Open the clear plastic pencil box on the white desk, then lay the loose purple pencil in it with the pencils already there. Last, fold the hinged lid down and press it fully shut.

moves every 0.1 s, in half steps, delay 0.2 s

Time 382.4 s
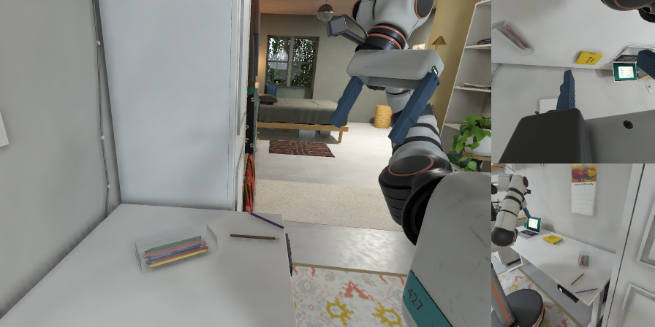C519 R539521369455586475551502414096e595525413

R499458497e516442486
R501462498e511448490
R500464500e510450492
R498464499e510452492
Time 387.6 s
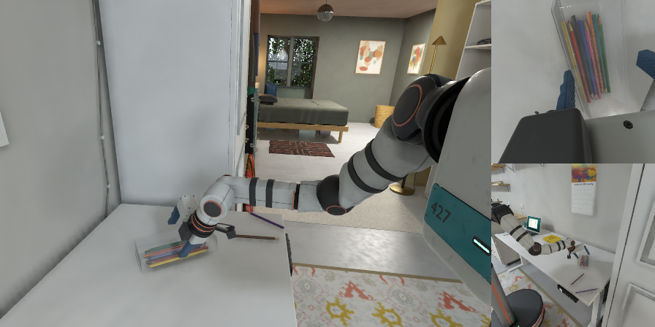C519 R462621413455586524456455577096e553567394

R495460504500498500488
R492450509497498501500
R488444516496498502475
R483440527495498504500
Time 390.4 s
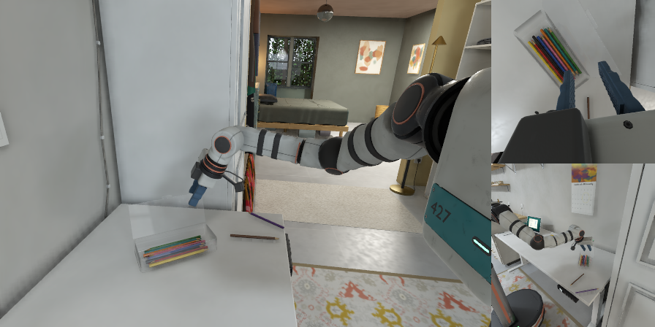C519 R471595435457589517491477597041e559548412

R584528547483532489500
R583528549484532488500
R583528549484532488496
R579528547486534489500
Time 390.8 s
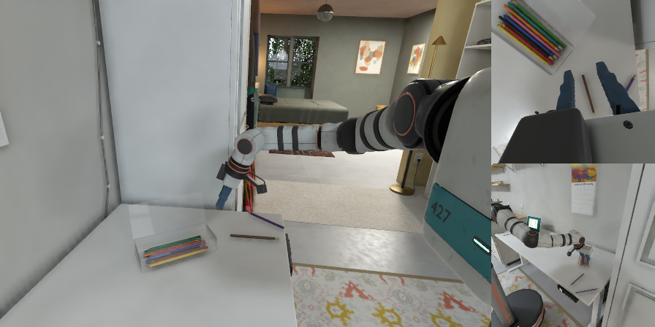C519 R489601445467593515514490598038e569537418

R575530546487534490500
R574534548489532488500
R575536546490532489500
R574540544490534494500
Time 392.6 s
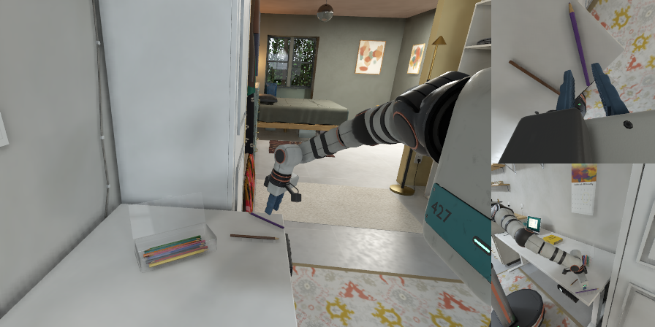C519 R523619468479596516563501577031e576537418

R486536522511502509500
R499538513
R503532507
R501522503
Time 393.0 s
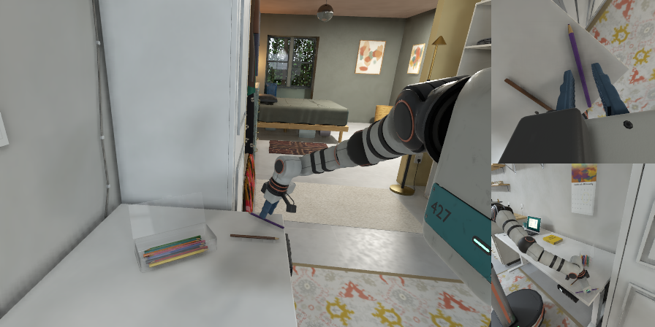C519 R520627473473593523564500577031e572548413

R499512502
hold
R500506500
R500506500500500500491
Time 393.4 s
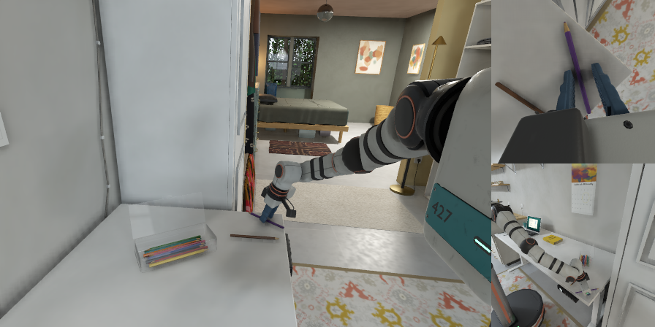C519 R521629473473593523564500577031e570550412

hold
R502508501
hold
hold
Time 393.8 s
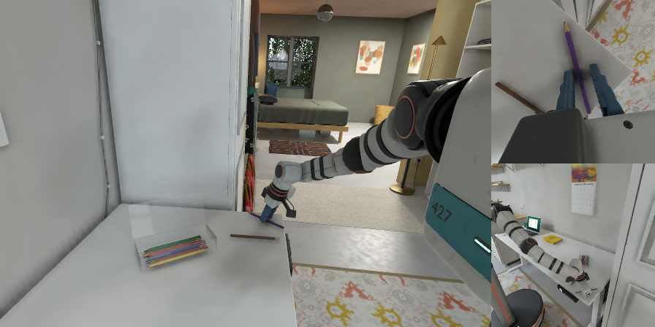C519 R521629473472593523564500577022e570550412

hold
R500508500499500497490
R500508500499500497490
R500508500500500500488
hold
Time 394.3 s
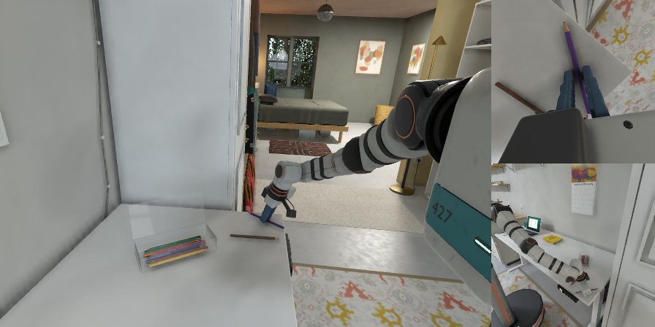C519 R521629473473593523564499577012e570550412

hold
hold
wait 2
R500476500500492496500
R495444497503482492500
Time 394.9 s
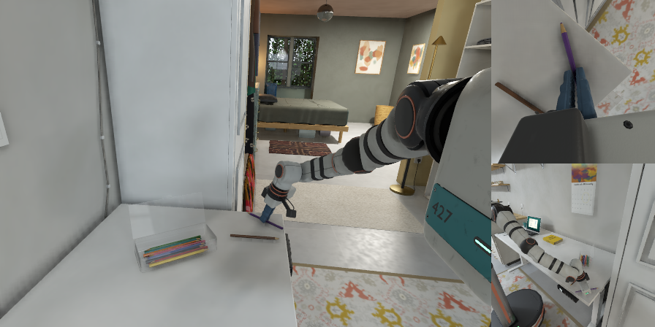C519 R521629473472593523564500577007e570550412

R481430481503474492500
R467436463503468492500
R453460447503464492500
R446484436503462495500
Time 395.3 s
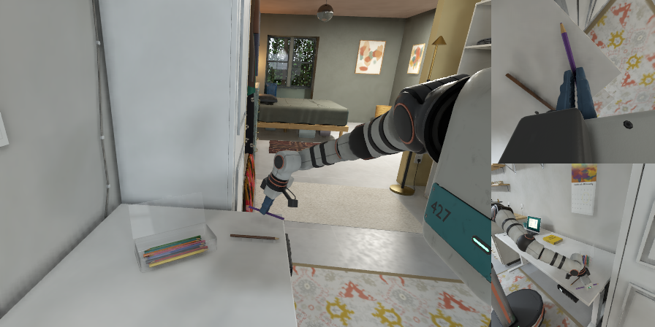C519 R518617471474594522552495585007e575535418

R441494433506462499500
R443496429507464500500
R443496429510464504500
R443500429510464504500
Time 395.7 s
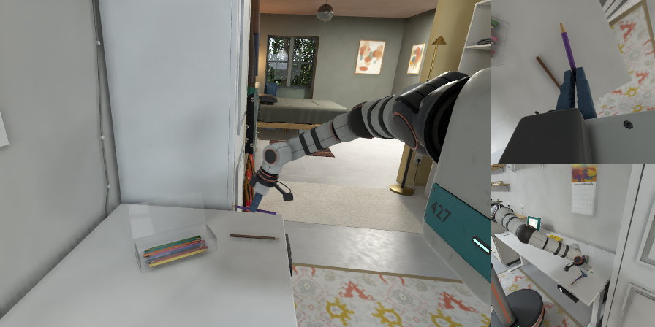C519 R507613457471594519526489596007e573529420

R442500431510466504500
R441500433511466505500
R441502433511466505500
R438502433510466504500
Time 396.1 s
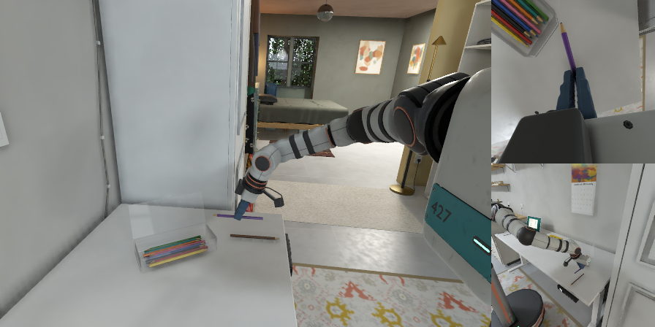C519 R495611442464592518500481598007e572537418

R434502436511466505500
R429504440511466505500
R418508449511466505500
R412512460512468503500
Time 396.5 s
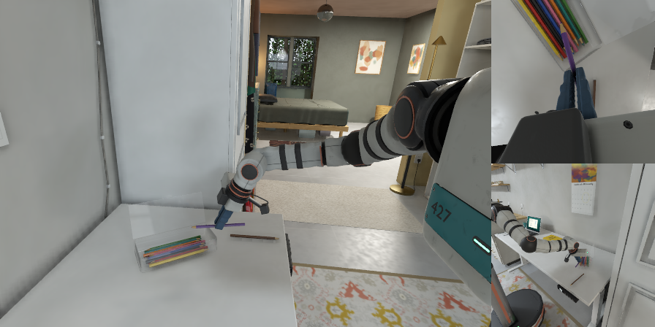C519 R481612428458589515475473593007e567552411

R417514470511474502500
R432512481508482503500
R461506490505490503500
R489502498
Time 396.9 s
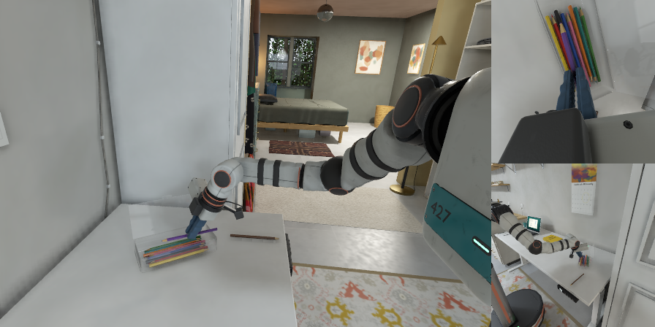C519 R462614420454588511455466583007e551561400

hold
hold
hold
hold
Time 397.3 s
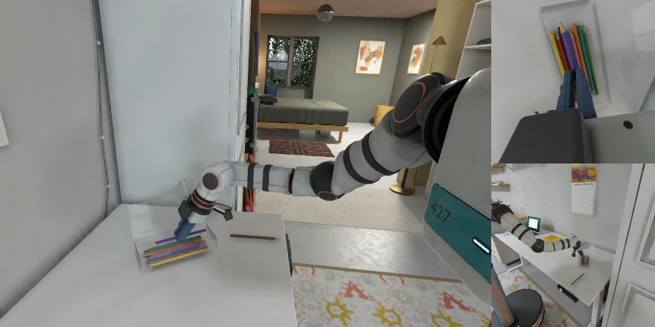C519 R459614419453587511453465581007e550561399

R501504498
hold
hold
hold
R499520506
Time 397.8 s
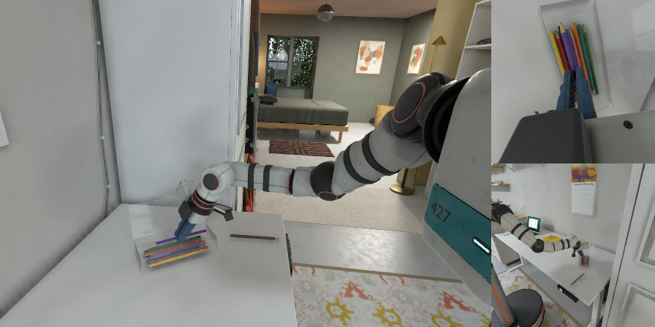C519 R459615419453588511453465581007e550561399

R496540514
R493544515
R494542510
R495532508
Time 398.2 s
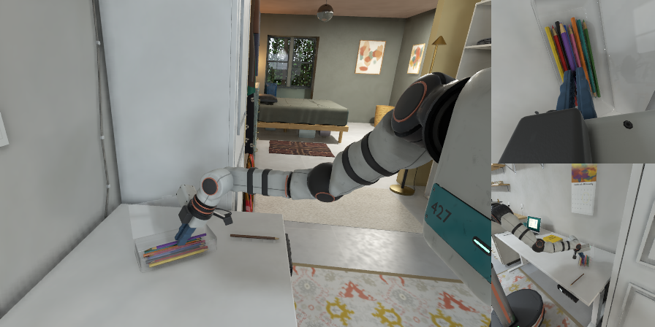C519 R459621422453588510453465581007e547562397

R497520505502500501515
R499510502
hold
hold
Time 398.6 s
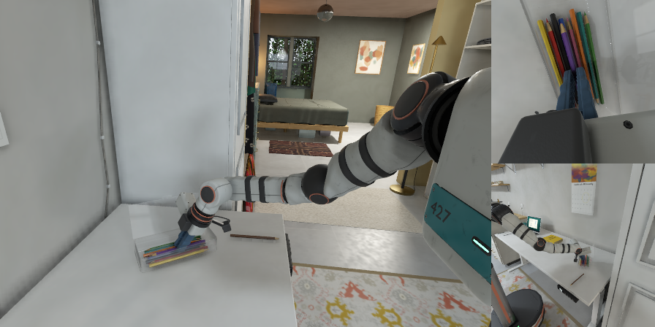C519 R458626423453588511453465581022e544562396

hold
hold
R499482497503502499513
R499458497506502499518
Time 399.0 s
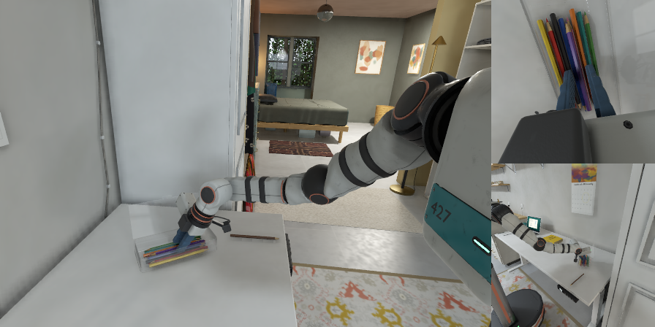C519 R458626423453587511453464581022e545562396

R499444494506502499500
R499440494504502498506
R492436505505502496500
R484432514505502496505
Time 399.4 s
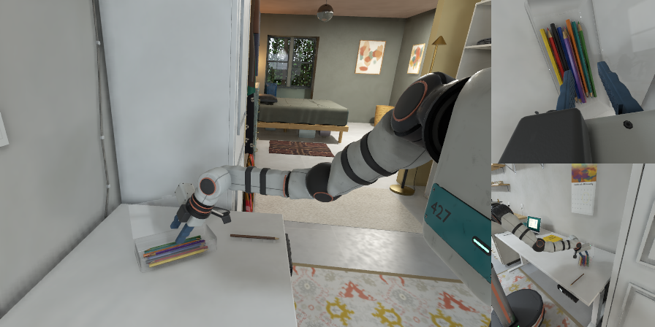C519 R458615422454587515454462580045e548561399

R484430518505502496500
R483434520507502497500
R477452533
R472476546
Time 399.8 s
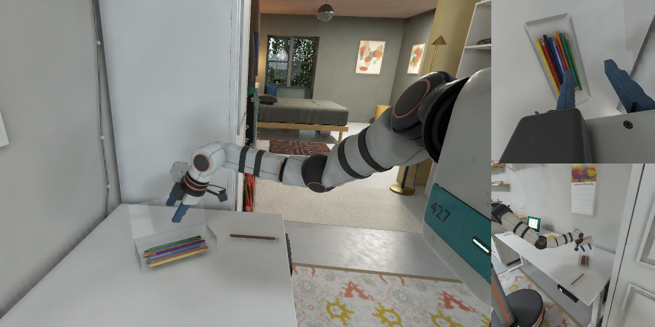C519 R455600426457588520454460579050e543556401

R473506544
R479528534
R492530514
R504522493
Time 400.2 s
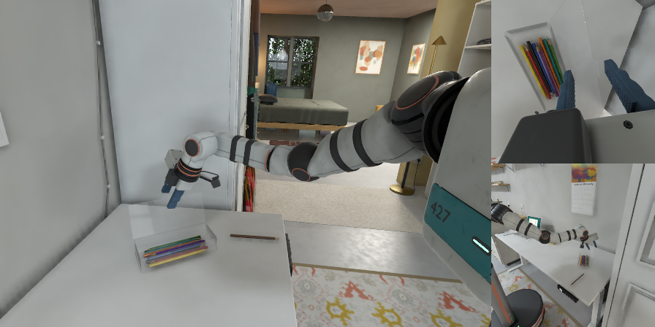C519 R449599435457588519454460579050e535550400

R514512478
R519500465500500500496
R527498453
R533502443498500499486
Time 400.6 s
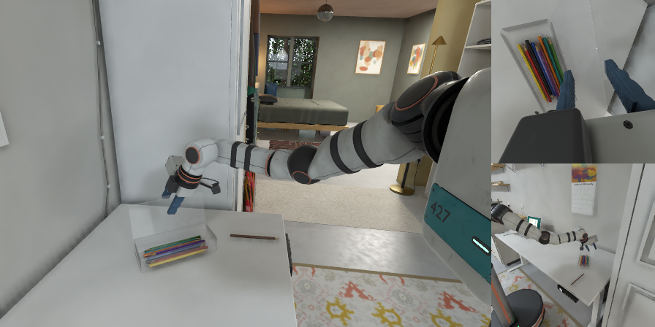C519 R451602431457588520454459579050e539554400

R534512441497500498500
R531520446497500498494
R521526462497500498500
R513532475
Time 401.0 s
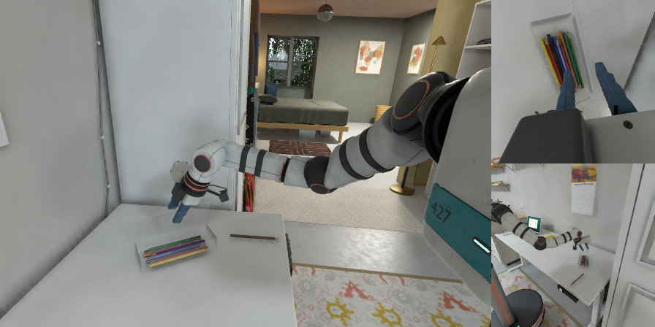C519 R458603420457588520455460580030e548559400

R511542479497500498500
R515548476
R515548476
R514548478
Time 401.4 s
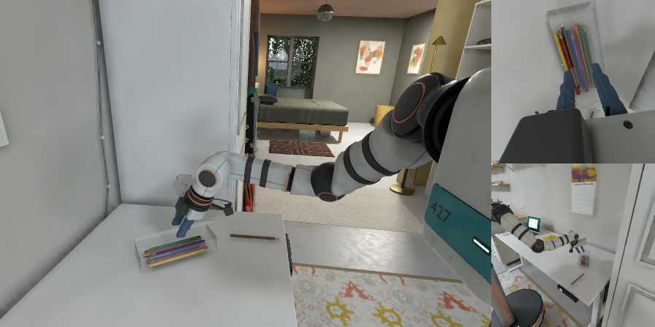C519 R461612414458589518454462580030e551563398

R509538482498500499500
R505526489
R503520495
R501514498
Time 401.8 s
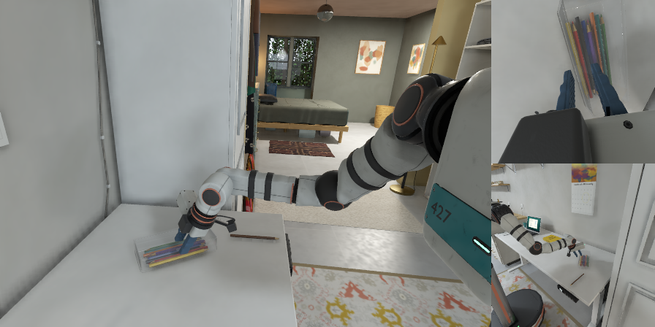C519 R463620411459589518454463581030e552566395

hold
R500512500
hold
hold
R506490490499500497517
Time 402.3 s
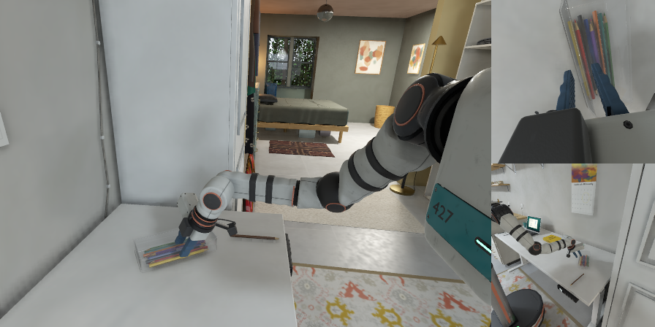C519 R463620411458589518454461580031e552566395

R514466478499500497540
R518436467498500499540
R524420458498498499540
R523422460498498499525
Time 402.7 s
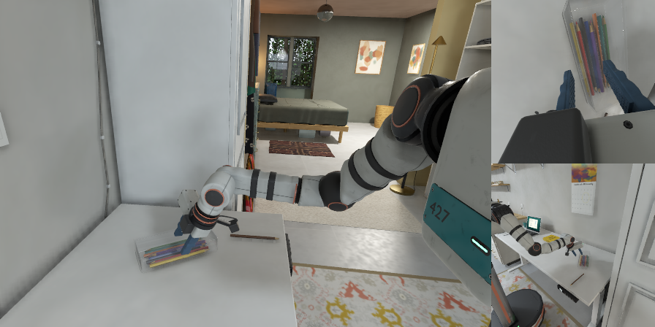C519 R466613407458589518454462580071e556565398

R519432465
R514448473
R509466482
R505484489
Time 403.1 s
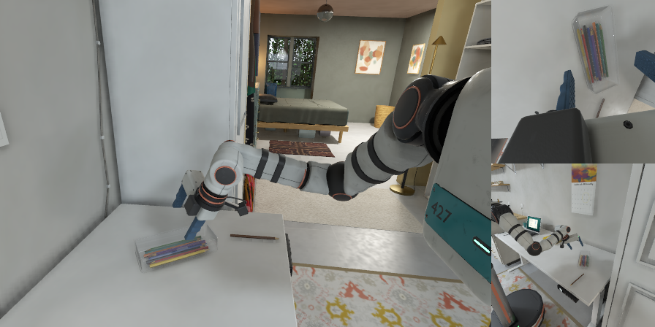C519 R470598399458589518454462580095e558561402

R500496496
hold
hold
hold
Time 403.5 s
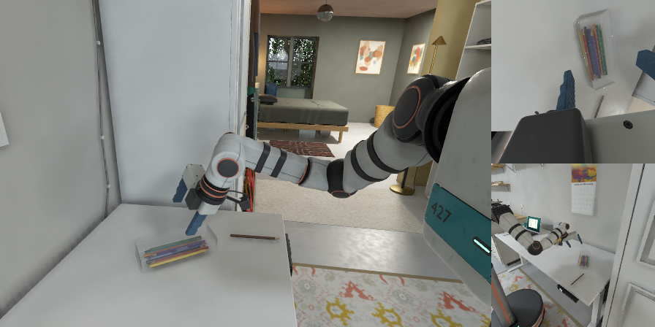C519 R470595398458589517454463580096e557561402

hold
hold
hold
hold
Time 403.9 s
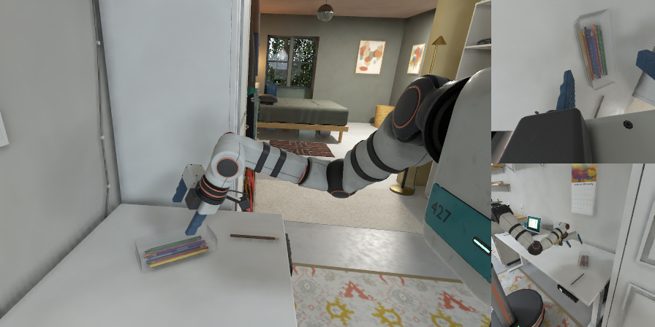C519 R471595398458589517453463580096e557561402

hold
hold
hold
hold
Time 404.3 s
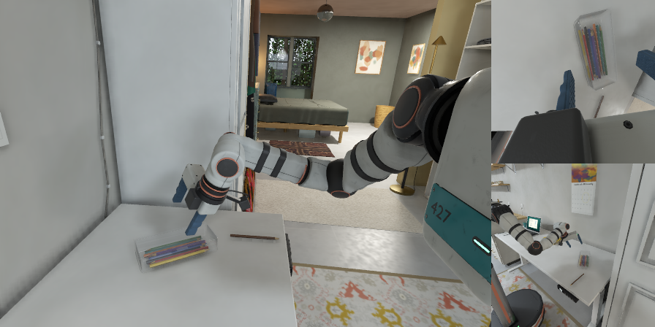C519 R471595398458589517453463580096e557561402

done
